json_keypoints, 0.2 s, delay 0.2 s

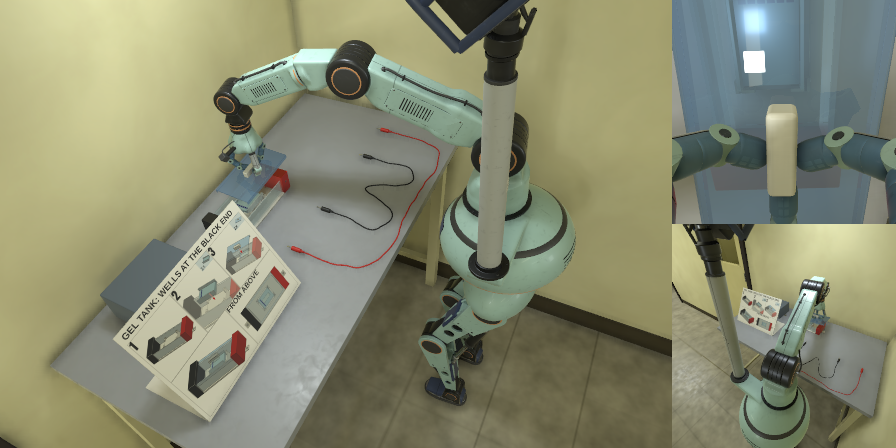R 646 137 106, 0 -1 -100, 86 -51 0, 19, tips 0 -18 132, 13 8 132, -16 9 131. Base. Camera -200 946 1078, 39 -55 -74, -86 -49 -9
{"arm": {"points": [646.3, 138.0, 225.6, 629.1, 147.0, 105.6, 662.6, 127.1, 105.6], "thumb": [0.0, -18.3, 132.4], "index": [13.3, 8.1, 132.3], "middle": [-16.2, 9.1, 131.0]}, "base": [0.0, 0.0, 0.000]}

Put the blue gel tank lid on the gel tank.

{"arm": {"points": [635.7, 190.7, 211.2, 624.7, 195.9, 91.3, 645.7, 184.4, 91.2], "thumb": [0.0, -12.3, 128.4], "index": [7.3, 0.0, 126.2], "middle": [-14.1, 8.1, 131.0]}, "base": [-0.1, 0.2, 0.000]}
